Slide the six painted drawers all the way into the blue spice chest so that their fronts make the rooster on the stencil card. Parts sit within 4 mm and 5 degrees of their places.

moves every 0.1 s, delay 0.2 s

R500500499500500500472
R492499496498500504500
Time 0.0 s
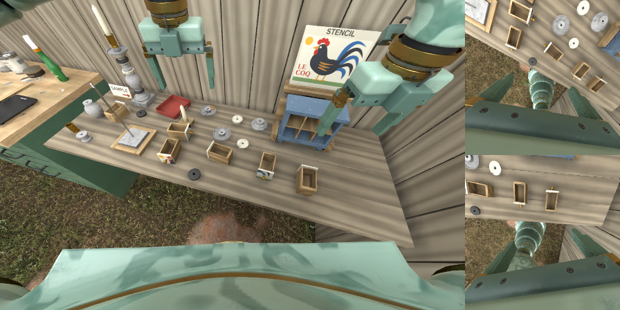C556 R560562308499600501600501503110e622501269 L472558343500600500600500502110e412513302

R480498490495501510500e504513506 L500499499
R462493483491503519500
R446487477487506529500
R437476475483508534500
R437467476481511536500
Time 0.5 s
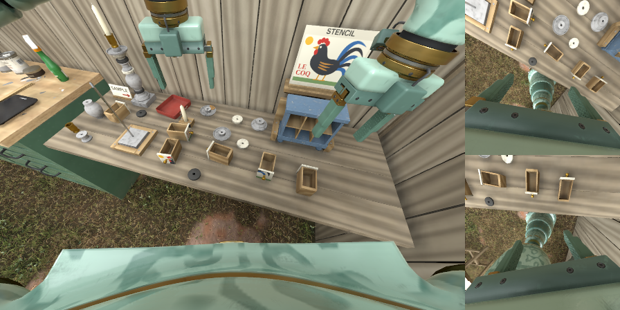C556 R549560303481598492598519499082e623505271 L472558342500600500600500502110e413513302

R440457480479514536500e504515504
R445449485477516535500e503512503
R452443494475518533500e502512504
R459440502473520532500e502513504
R467439514472522531500e503513503
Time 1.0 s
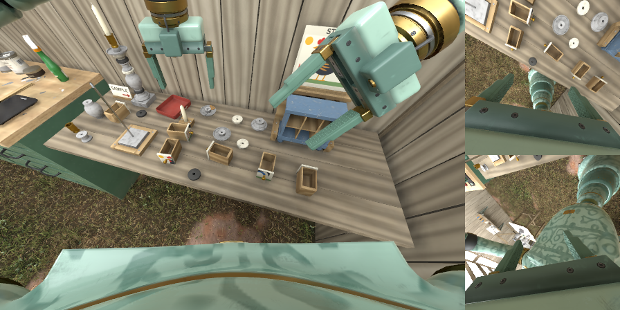C556 R519540293426562474567565464082e624513275 L472558342500600500600500502110e413513302

R475439527472524530500e502511503
R484447544482528527500
R494459562497532523500
R507468573508535519500
R519472578514536516500
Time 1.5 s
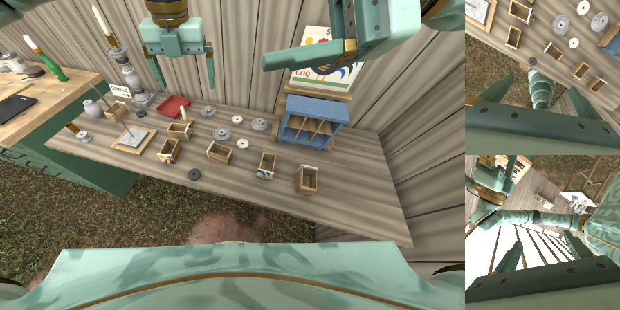C556 R506511306400509497508562422082e625518277 L472559343500600500600500502110e413513303

R530475578512536514500
R540479577507536514500e500507503
R548489574496535517500e499508504
R555502571485532520500
R558518566476530522500
